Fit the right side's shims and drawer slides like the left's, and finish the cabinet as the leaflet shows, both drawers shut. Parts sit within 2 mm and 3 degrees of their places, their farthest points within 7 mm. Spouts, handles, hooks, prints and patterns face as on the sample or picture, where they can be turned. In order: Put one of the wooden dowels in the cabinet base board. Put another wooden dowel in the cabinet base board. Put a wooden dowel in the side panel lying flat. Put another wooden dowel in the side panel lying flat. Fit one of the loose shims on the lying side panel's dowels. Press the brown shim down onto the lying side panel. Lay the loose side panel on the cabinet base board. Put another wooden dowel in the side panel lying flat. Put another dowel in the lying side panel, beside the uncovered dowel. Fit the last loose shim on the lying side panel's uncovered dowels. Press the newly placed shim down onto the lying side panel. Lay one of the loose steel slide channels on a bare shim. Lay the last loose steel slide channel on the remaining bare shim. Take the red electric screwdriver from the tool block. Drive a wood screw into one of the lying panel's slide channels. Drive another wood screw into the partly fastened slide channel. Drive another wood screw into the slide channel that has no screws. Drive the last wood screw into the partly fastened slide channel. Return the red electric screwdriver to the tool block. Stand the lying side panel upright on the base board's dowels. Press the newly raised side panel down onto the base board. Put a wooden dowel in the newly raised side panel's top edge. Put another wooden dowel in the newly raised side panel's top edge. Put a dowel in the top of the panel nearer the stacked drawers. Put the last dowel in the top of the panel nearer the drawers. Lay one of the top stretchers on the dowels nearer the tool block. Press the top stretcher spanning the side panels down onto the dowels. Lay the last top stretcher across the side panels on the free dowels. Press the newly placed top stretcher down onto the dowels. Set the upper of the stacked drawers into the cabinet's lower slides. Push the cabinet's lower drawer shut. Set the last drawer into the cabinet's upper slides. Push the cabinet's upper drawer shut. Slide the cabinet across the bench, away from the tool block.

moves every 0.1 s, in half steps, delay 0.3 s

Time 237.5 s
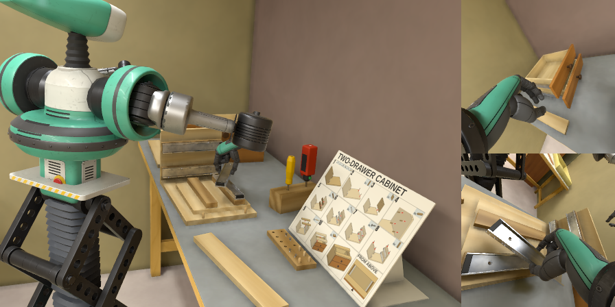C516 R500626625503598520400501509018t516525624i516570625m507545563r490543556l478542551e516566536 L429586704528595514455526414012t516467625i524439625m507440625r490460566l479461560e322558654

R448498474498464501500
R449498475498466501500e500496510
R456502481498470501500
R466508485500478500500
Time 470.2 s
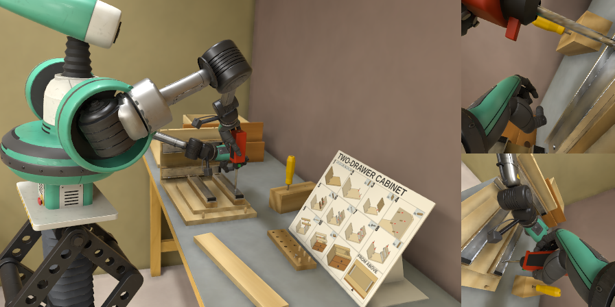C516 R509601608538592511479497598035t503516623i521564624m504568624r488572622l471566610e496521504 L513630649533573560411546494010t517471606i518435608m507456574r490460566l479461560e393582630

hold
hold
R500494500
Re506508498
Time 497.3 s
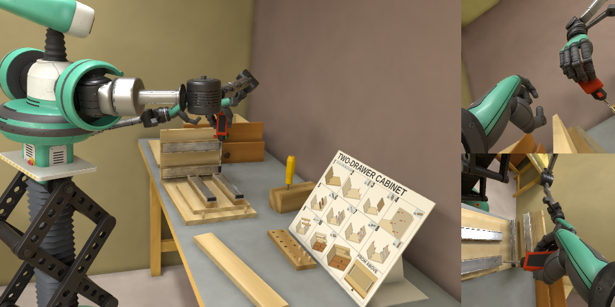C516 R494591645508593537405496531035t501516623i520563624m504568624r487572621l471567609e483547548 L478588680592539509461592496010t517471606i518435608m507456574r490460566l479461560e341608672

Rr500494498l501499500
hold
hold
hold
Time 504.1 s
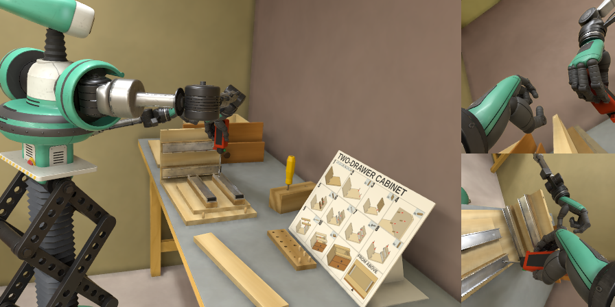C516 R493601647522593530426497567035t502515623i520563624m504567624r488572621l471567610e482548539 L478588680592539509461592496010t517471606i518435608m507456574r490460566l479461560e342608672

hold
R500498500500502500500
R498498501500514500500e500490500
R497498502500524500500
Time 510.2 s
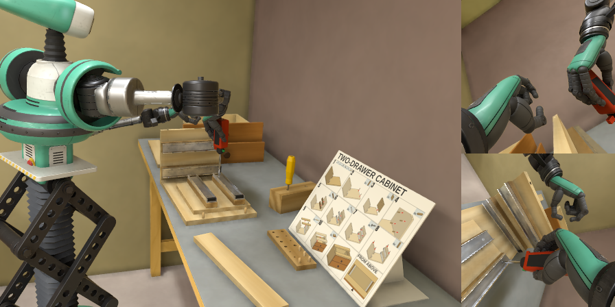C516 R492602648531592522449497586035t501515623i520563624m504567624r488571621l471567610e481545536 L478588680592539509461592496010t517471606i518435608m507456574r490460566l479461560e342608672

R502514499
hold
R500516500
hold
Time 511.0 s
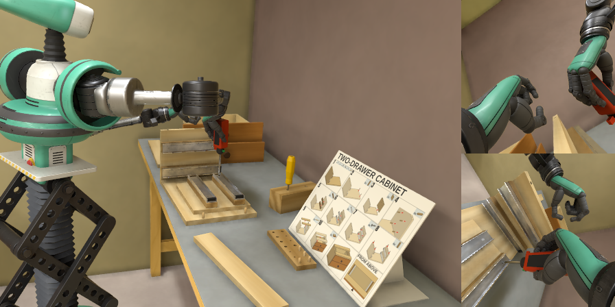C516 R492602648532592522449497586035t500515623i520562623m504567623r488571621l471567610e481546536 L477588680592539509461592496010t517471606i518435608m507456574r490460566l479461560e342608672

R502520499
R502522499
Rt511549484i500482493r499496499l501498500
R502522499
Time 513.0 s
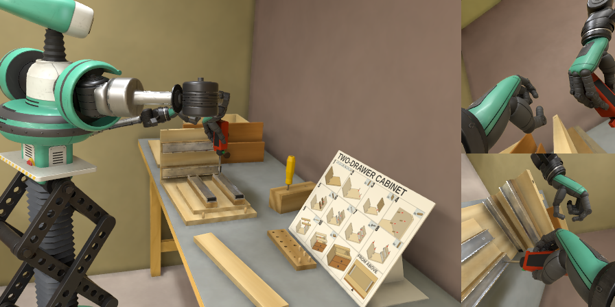C516 R493604648532592523449497586035t503515623i522563624m505567624r488572621l471567609e481546537 L477588680592539509461592496010t517471606i518435608m507456574r490460566l479461560e342608672

hold
hold
hold
hold
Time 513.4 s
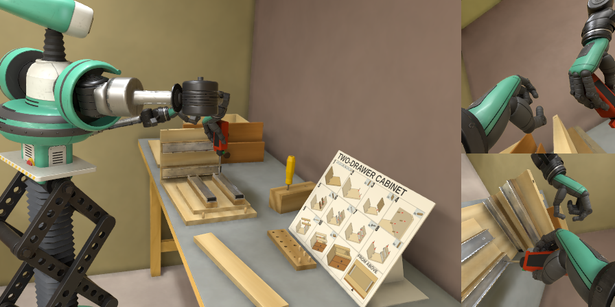C516 R493604648532592523449497586035t503515623i522562624m505567624r488572621l471567609e481545537 L477588680592539509461592496010t517471606i518435608m507456574r490460566l479461560e342608672

hold
hold
hold
hold
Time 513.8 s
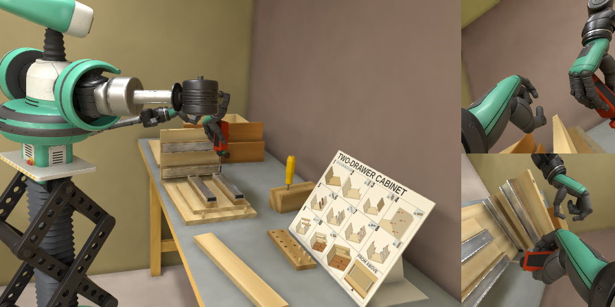C516 R493604648532592523448497586035t503515623i522562624m505567624r488572621l471567609e481545537 L477588680592539509461592496010t517471606i518435608m507456574r490460566l479461560e342608672

R499524498
hold
R500526497
hold
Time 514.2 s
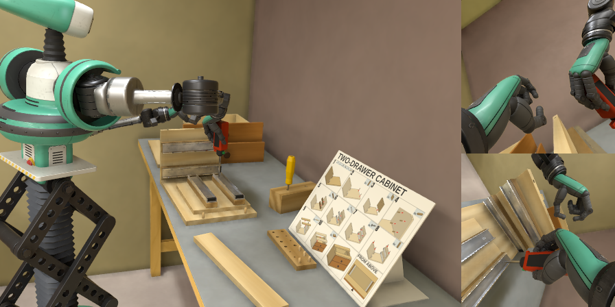C516 R492604648532592523448497586035t503515623i522562624m505567624r488572621l471567609e481545537 L477588680592539509461592496010t517471606i518435608m507456574r490460566l479461560e342608672

R502526499
R502528499
hold
hold
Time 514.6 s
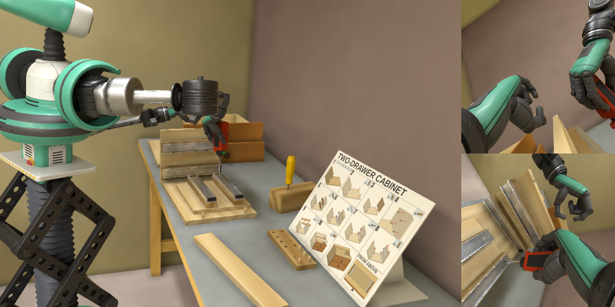C516 R492604648533592523448497585035t502515623i522562624m505567624r488572621l471567609e481545537 L477588680592539509461592496010t517471606i518435608m507456574r490460566l479461560e342608672

hold
hold
hold
hold
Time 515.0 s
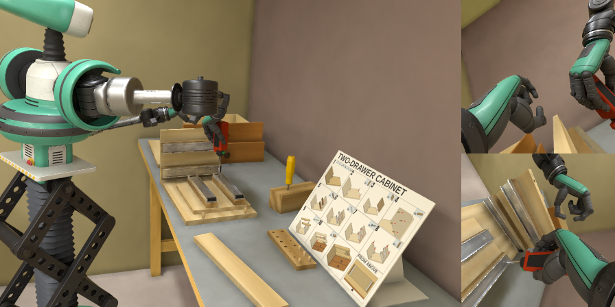C516 R492604648533592523448497585034t502515623i522562624m505567624r488572621l471567609e481545537 L477588680592539509461592496010t517471606i518435608m507456574r490460566l479461560e342608672

hold
R500528497
hold
hold
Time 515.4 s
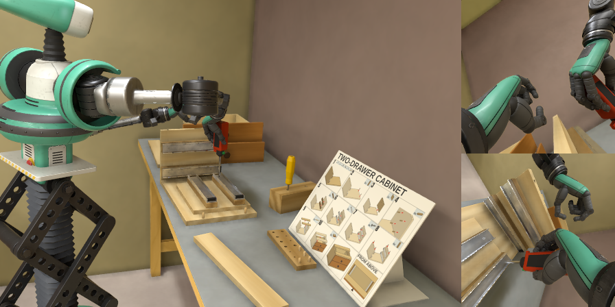C516 R492605648533592523448497585034t502515623i522562624m505567624r488572621l471567609e481545537 L477588680592539509461592496010t517471606i518435608m507456574r490460566l479461560e342608672

hold
R502528499
hold
hold
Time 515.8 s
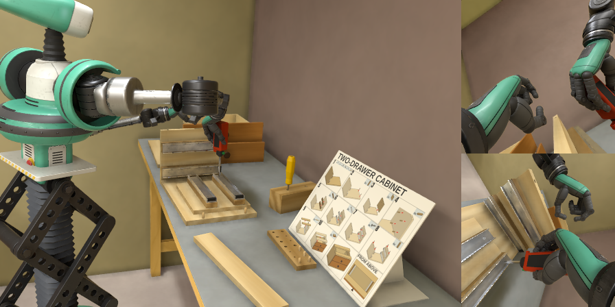C516 R492605648533592523448497585034t502515623i522562624m505567624r488572621l471567609e481545537 L477588680592539509461592496010t517471606i518435608m507456574r490460566l479461560e342608672

hold
hold
R502528496
hold
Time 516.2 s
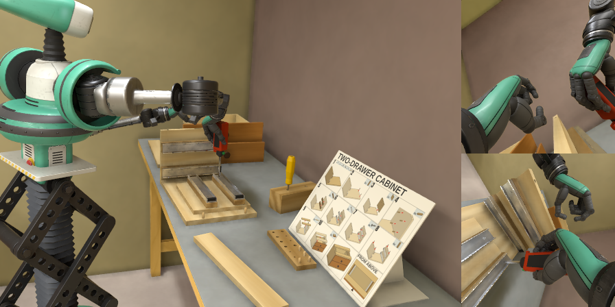C516 R492605648533592523448497585034t501515623i522561624m505567624r488572621l471567609e481545537 L477588680592539509461592496010t517471606i518435608m507456574r490460566l479461560e342608672

hold
hold
hold
R502530499
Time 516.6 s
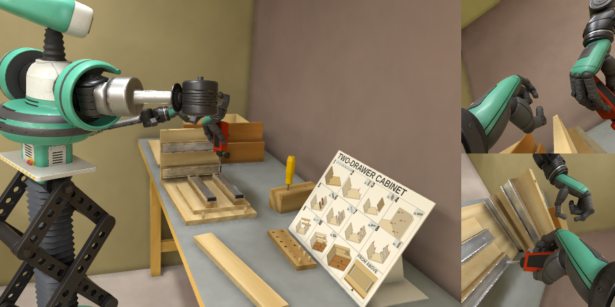C516 R492605648533592523448497585034t501515623i522561624m505567624r488572621l471567609e481545537 L477588680592539509461592496010t517471606i518435608m507456574r490460566l479461560e342608672

hold
hold
hold
R502530496
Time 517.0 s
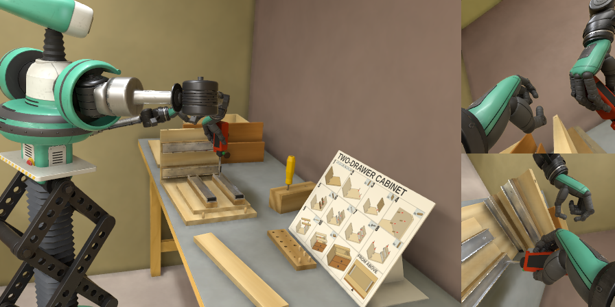C516 R492605648533591524448497585034t501514623i522561623m505567623r488572621l471567609e481545537 L477588680592539509461592496010t517471606i518435608m507456574r490460566l479461560e342608672

hold
hold
hold
hold
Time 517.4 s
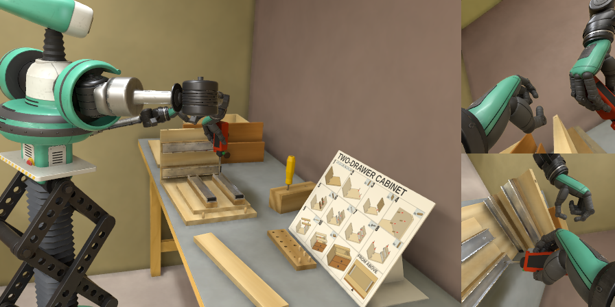C516 R492605648533591524448497585034t500514623i522561623m505567623r488572621l471567609e481546537 L477588680592539509461592496010t517471606i518435608m507456574r490460566l479461560e342608672

hold
R502522499
R502514499
R500506500
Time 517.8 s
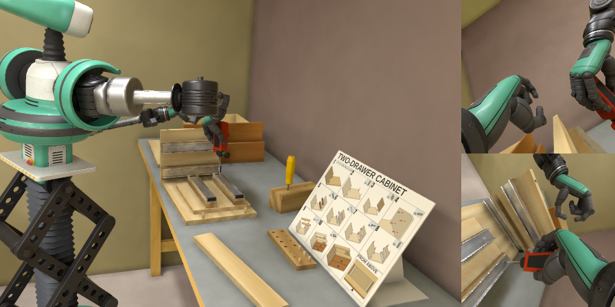C516 R492605648533591524448497585034t500514623i522561623m505567623r488572621l471567609e481546537 L477588680592539509461592496010t517471606i518435608m507456574r490460566l479461560e342608672

R500500500
R498500501
hold
hold
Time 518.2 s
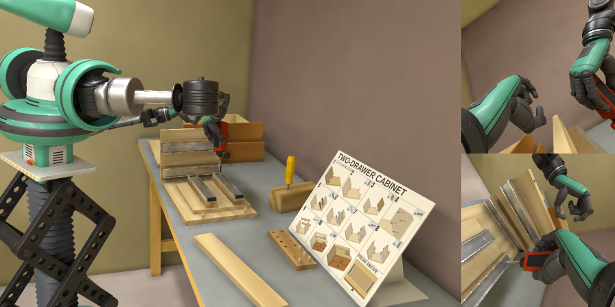C516 R493604648532592522448497586035t504515624i522562624m505567624r488571621l472566609e481545537 L478588680592539509461592496010t517471606i518435608m507456574r490460566l479461560e342608672

R497494500
R498486501t512549482
R498480501i498480492m500489496
R498474501t508548483r500495499
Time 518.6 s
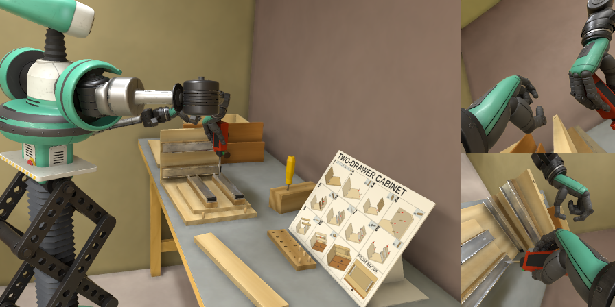C516 R492604648532592522449498586035t505515624i522563625m505567624r488571621l472566609e481545537 L478588680592539509461592496010t517471606i518435608m507456574r490460566l479461560e342608672

R500474500
R500476500t506547483i498477491m500487496l502500500
R500484500
hold
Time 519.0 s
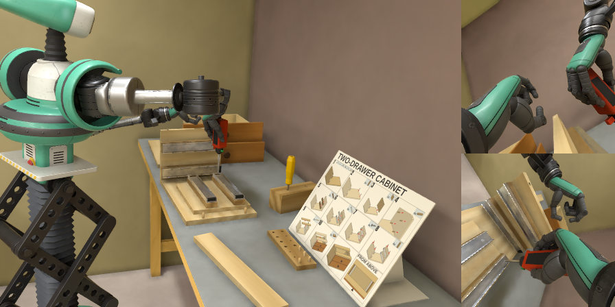C516 R492600648531593522449497586035t507517624i522565625m504568625r488571621l471565609e481544537 L478588680592539509461592496010t517471606i518435608m507456574r490460566l479461560e342608672

R500496500t505547483m500487495r501494499l502498500
hold
R502494499 L497494500
R514484489500504500500t504547483m501487495 L499474498
R532470479499506498500 L500452500e499452556
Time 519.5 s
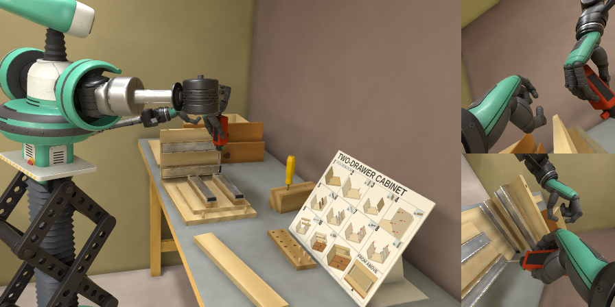C516 R492598648531593522449496586035t506517624i521565625m504568625r488571622l472566609e481544536 L478588680592539509461592496010t517471606i518435608m507456574r490460566l479461560e342608672

R552460466499510498500 L502442499
R566456458500512500500t503547483 L500444500
R577452453500514500500e488492471 L499464498
R580452450500514500500e492492476
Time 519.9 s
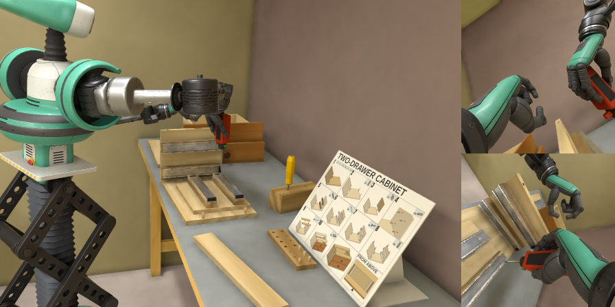C516 R497595645532593521451497587035t505516624i521565625m504568625r488571622l472566610e480544533 L478581680592539509461592496010t517471606i518435608m507456574r490460566l479461560e342600680

R580450450500514500500e493494480 L499498498
R580452450498514501500e495496486
R580450450500514500500t503547483i500479491e497492492
R580450450500514500500
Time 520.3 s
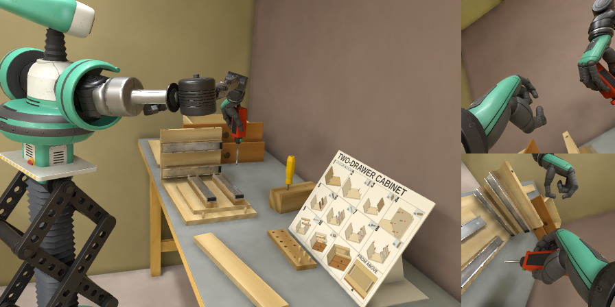C516 R514584634533593518461496592035t504516623i521564625m505568624r488571622l471566610e479543528 L478575680592539509461592496010t517471606i518435608m507456574r490460566l479461560e342595684

R580452450499514498500
R579450451499514498500
R580450450500514500500i498481493m500488496
R579450451500514500500
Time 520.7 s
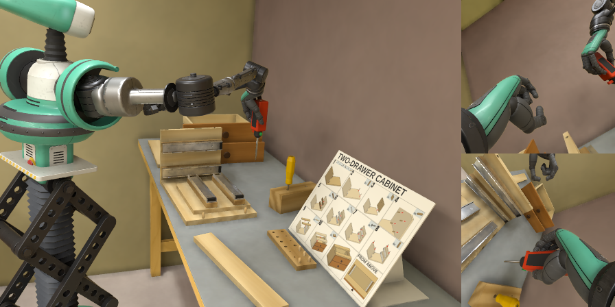C516 R531575623534593514471496595035t503516623i523563624m505568624r488571622l472566610e478541527 L478575680592539509461592496010t517471606i518435608m507456574r490460566l479461560e342595684

R577452453499514498500e502478523
R574454455499514498500
R563460461500512500500
R547468470500510500500
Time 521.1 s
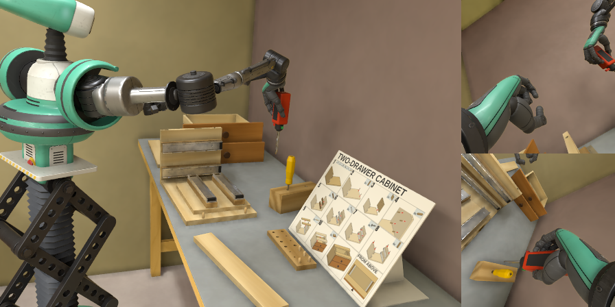C516 R546566614534593512479495598035t503516623i523563624m505568624r488571622l472566610e479539531 L478575680592539509461592496010t517471606i518435608m507456574r490460566l479461560e342596684

R525482484
R508492494
hold
hold
